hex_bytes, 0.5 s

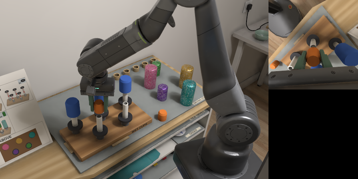R -102 666 741, 0 100 0, -100 0 2, 36. Base. Camera 839, 2 62 79, 100 -3 0

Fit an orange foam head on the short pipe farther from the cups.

86D807992800800800ABE800800800
